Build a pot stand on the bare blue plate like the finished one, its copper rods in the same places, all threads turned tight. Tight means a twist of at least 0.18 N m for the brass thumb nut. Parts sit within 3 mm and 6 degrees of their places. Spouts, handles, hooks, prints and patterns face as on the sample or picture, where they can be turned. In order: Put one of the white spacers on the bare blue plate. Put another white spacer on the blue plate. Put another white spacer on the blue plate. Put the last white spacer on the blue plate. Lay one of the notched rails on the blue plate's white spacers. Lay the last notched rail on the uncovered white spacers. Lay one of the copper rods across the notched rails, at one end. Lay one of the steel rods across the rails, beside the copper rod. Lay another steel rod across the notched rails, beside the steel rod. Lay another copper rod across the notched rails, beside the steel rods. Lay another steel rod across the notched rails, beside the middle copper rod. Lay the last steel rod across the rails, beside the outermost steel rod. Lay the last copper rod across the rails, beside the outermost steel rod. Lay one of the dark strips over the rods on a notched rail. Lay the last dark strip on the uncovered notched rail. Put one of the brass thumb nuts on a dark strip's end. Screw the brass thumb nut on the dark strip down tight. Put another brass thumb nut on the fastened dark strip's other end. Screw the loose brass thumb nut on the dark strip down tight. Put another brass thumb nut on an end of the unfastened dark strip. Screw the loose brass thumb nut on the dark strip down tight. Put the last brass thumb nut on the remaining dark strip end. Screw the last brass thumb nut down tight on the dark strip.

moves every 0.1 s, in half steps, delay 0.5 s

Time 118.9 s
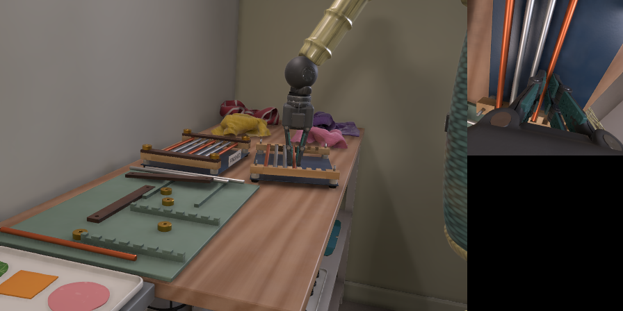C514 R540579562500600500600500490010e609424577

R499470497
R492454493500494500500
R481442482500482500500e529484496
R465450468500466500513e513494499
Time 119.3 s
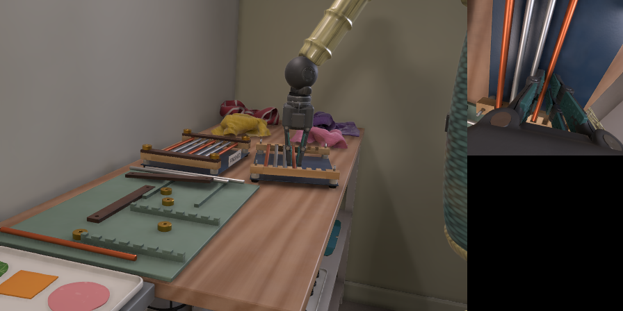C514 R540580562500600500600500490017e609425577

R448468455500452500500e483508500
R440488448500444500500e461518502
R435496446500440500500e448522502
R436500444500438500500e444524501
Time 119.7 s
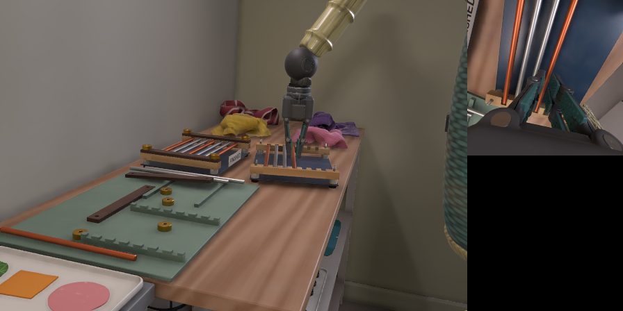C514 R538570560500600500600500496013e614421576

R436500444500438500500e442526500
R436500444500438500500e443526498
R436500444499440502500e445526494
R437504446499442502500e445528494
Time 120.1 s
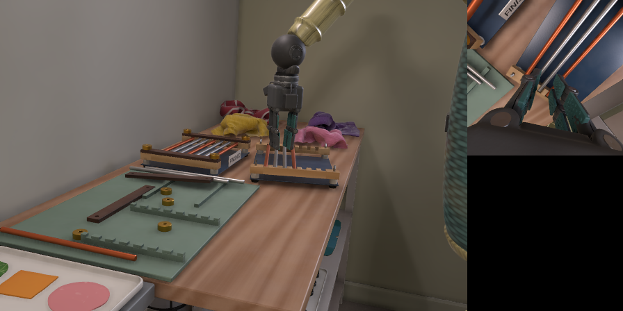C514 R525566549500600500593500536026e607424575

R440510448499442502500e443532494
R450520456499452502500
R465532468500466500500
R479532482500480500500
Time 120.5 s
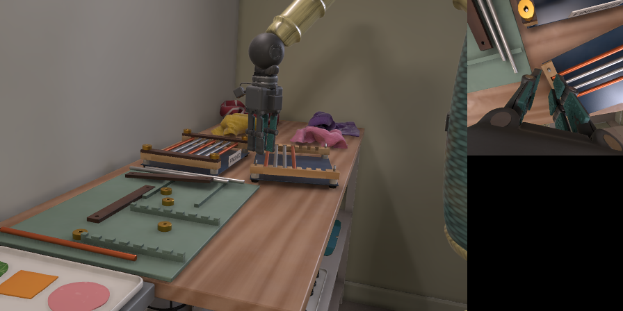C514 R511566537500600501566499575026e594429574

R492524493499492502500
R498512499499498502500
R500506500
hold
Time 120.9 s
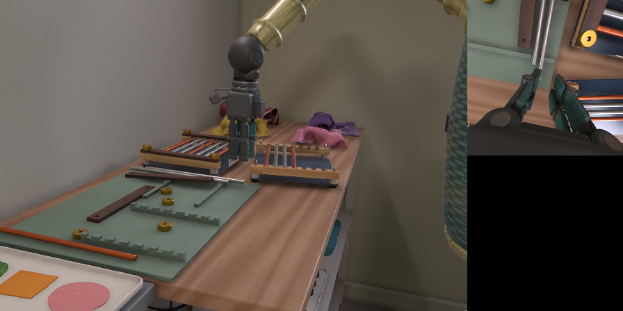C514 R501570527500600501535499594026e581435572

hold
hold
hold
hold
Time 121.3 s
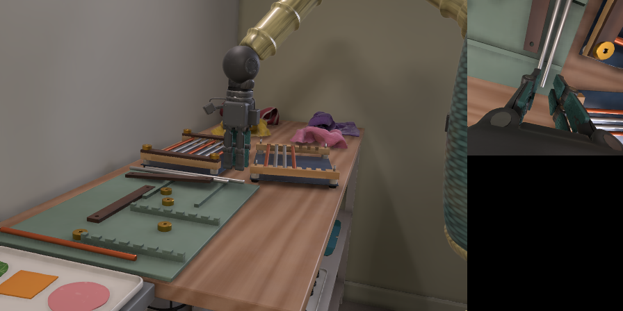C514 R499574526500600500531500595026e578437571

R508506496500500500488
R515514493e502506505
R518522492
R517530494
R510532495
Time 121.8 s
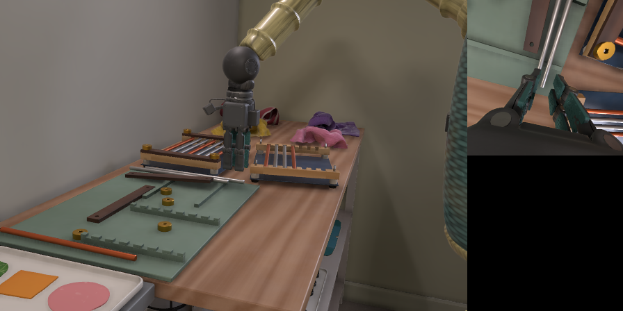C514 R499574526500600500531500595026e578437571

R503528499
R503516510
R504504517
R501500513
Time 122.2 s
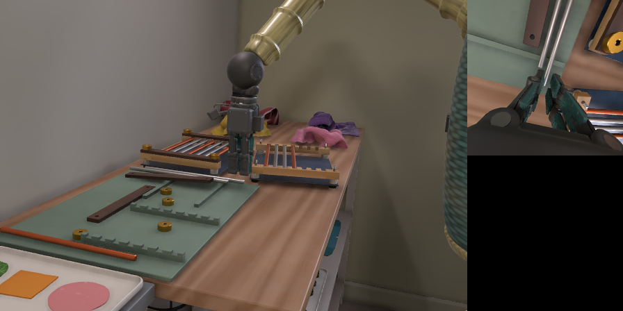C514 R503579525500600500532500595014e577439572

R492500510e503510510
R477500511
R465500513
R456500514
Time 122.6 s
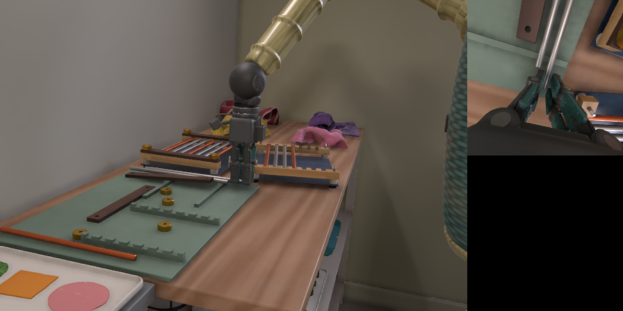C514 R504583527500600500532500595014e576440572

R452498514e481520499
R450498513
R454500515
R466502511
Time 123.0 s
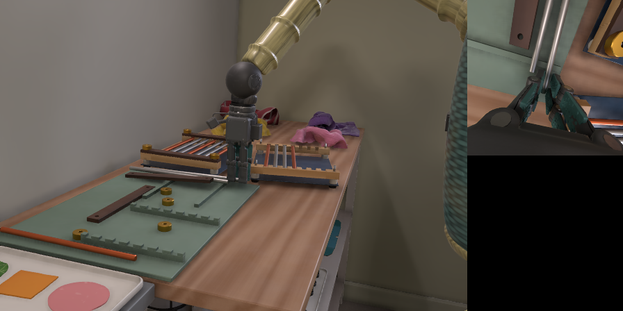C514 R499583529500600500531500595014e575443573

R478504507
R488502504
hold
hold
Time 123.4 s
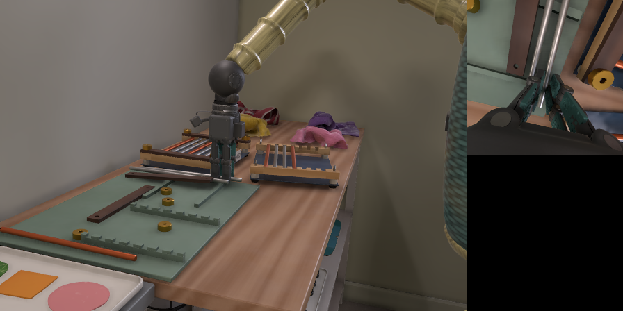C514 R489583533500600500531500595014e571447572

hold
R500500500500500500486
hold
hold
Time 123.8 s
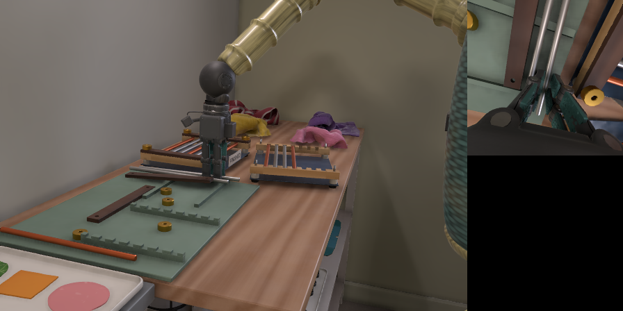C514 R486584534500600500531500595014e569448572

hold
R499488497
R499468497e516488504
R504444500500502500500e530474505
R513428505500508500500e541460505
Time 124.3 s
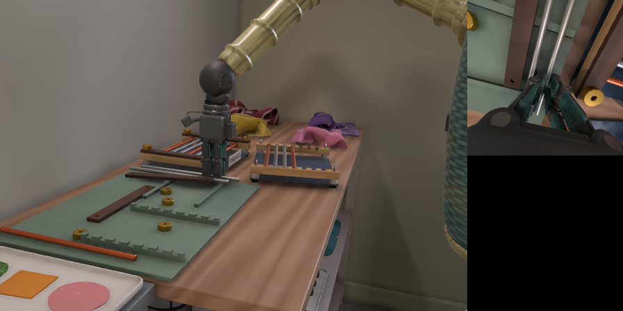C514 R486584534500600500531500595010e569448572

R534432513500522500500e553452507
R562450523500540500500e567448510
R586470532500554500500e577450512
R596486536500560500500e577454510
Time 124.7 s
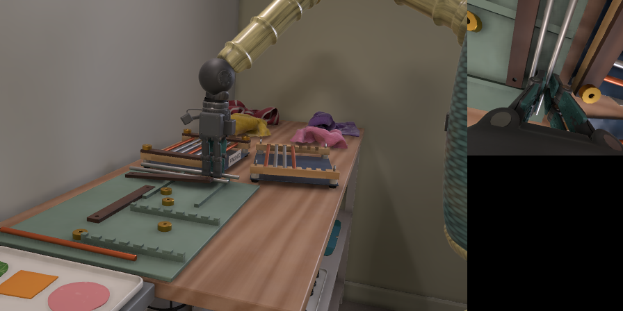C514 R485579533500600500532500595010e573445572

R599496537500562500500e574458506
R597498536500564500500e573460504
R598498535501564498500e573460499
R599500537501564498500e570462496
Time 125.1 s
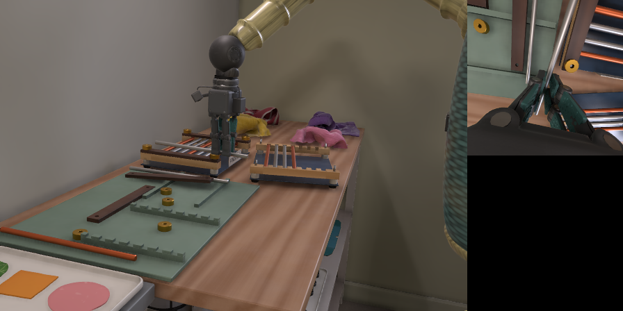C514 R496567538500600500552500585010e587434574

R597500536503562499500e569464494
R596504536503560499500
R582510531501552498500
R562518523501540498500
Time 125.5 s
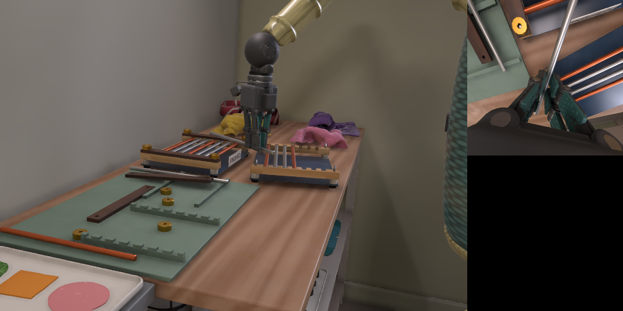C514 R517566546500600499586501551010e603426576

R539522517503526499500e505492493
R519520507503512499500
R507512503
R502506501502502501500
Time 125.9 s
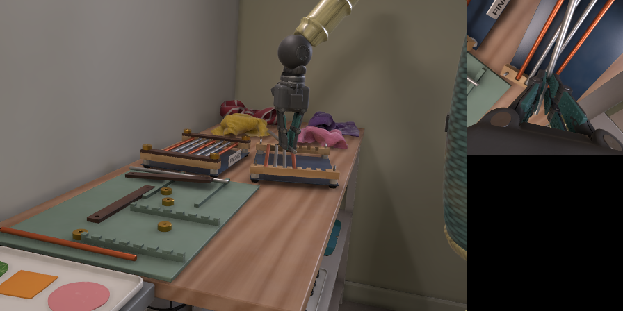C514 R538567554500600499600500507010e617419575

hold
hold
hold
R499510497
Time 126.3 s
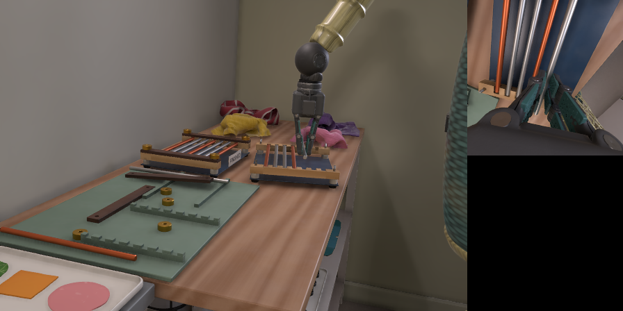C514 R545571557500600500600500491010e618419574

R497520497
R496522499
R498520499
R503518499e483510504
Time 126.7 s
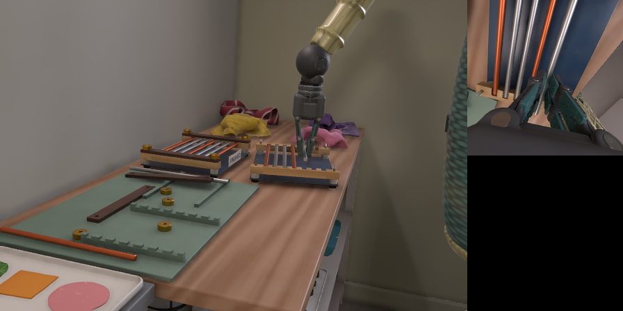C514 R546572557500600500599500490010e617419574

R503514499
R500508500
R498504499
R501500498
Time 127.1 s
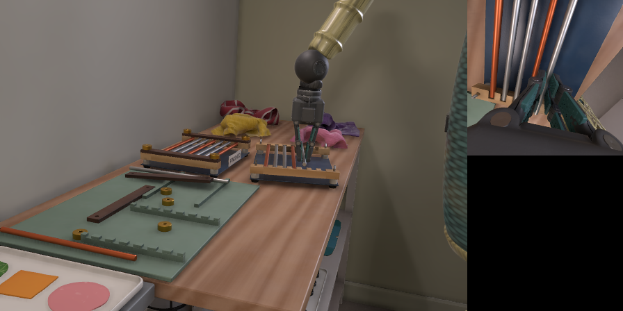C514 R545576557500600500599500490010e612420574

hold
hold
hold
R498500499500500500510
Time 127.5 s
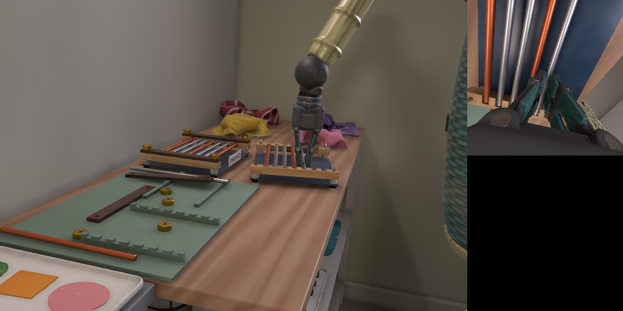C514 R545579557500600500599500490010e610422575

R498500499500500500503
R501490498
R500472500
R492454493500494500500e535486498
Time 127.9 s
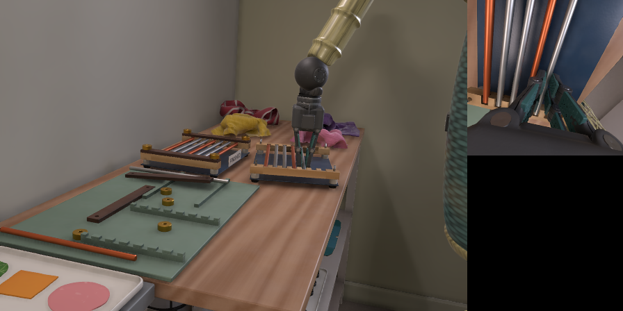C514 R545579557500600500599500490010e610421575

R474442484500482500500e532490499
R453450472500468500513e505498498
R429470461500452500500e471512502
R418488452501442498500e445524505
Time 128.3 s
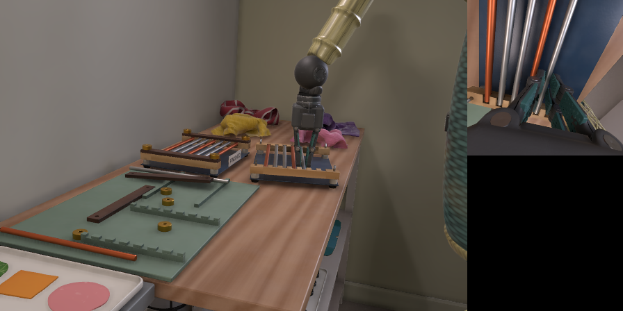C514 R545577557500600500599500490013e612420574

R412496450500440500500e433530503
R412498450500440500500e432532500
R414500451500438500500
R413500448497438501500
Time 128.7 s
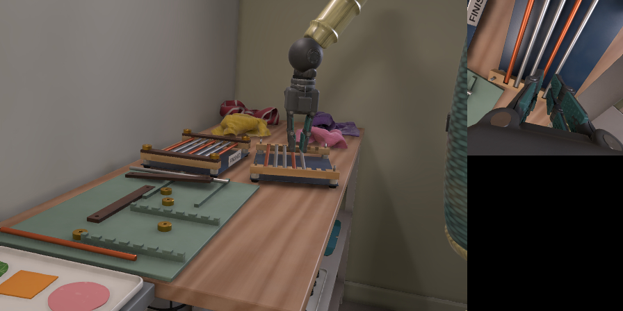C514 R536567551499600500599500514026e613420574

R411500447497438501500e431536496
R414504451499440502500e432538494
R419512455499442502500e431540489
R432522460499452502500e438540490
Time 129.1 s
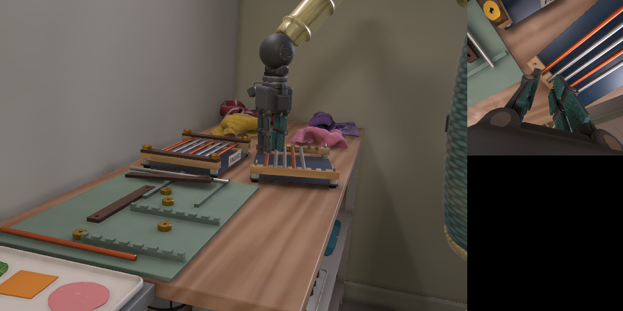C514 R517566540501600501582499557026e598426573

R451532471499466502500e450536492
R471532485499480502500e465528496
R489524494499492502500e480516497
R499514497e493508502
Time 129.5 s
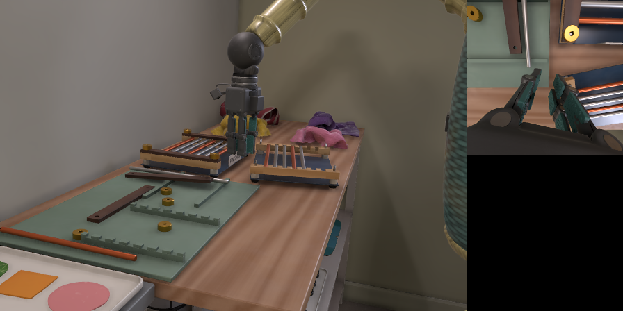C514 R498567529501600500548500588026e582434571

Re499504502
R500502500502500501500
hold
R500500500
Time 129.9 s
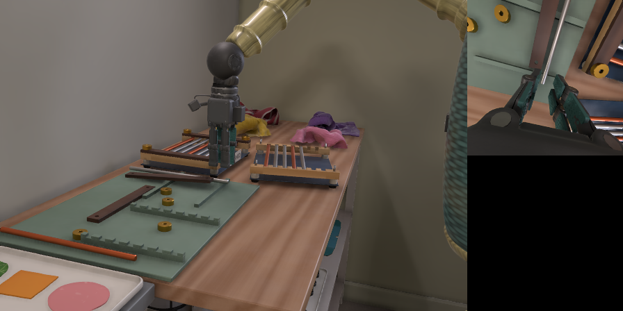C514 R490573525500600500532500595026e573440570

hold
hold
hold
R510508495500500500489
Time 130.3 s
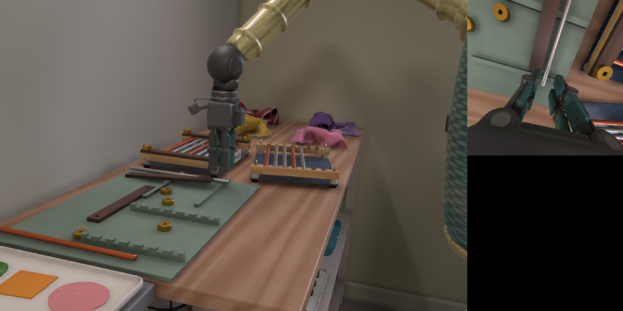C514 R490574525500600500531500595026e573441569

R521516491
R520526492
R512532496e492516505
R506532496
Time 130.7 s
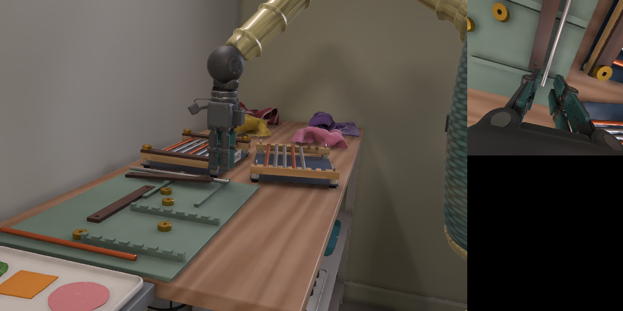C514 R490574525500600500531500595026e573441569

R501524498
R501512498
R501504498
R500502500
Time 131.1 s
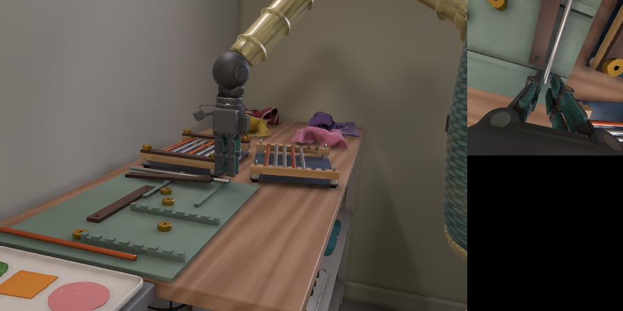C514 R494580523500600500531500595015e571442570

R500502500500500500492
R500500500
hold
hold
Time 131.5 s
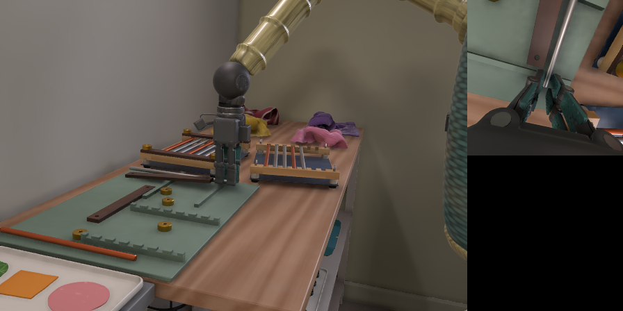C514 R494583523500600500531500595015e570444569

R500498500500500500496
R503498503
R506498507
R509500510
R509500510
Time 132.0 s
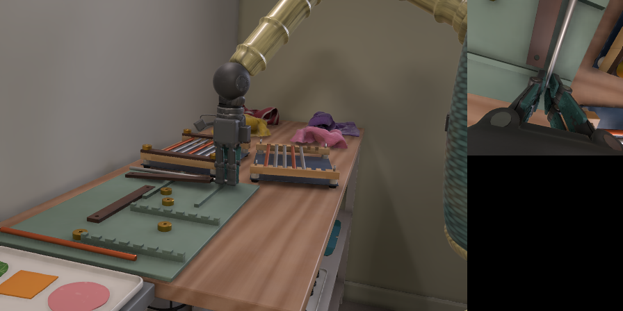C514 R494583523500600500531500595010e570444569

hold
R504498501500500500510
R502500501500500500505
hold
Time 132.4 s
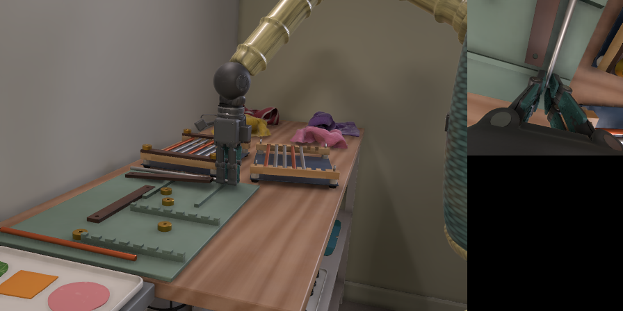C514 R495583524500600500531500595010e570444570

hold
R498498499
R496498500
R489498502
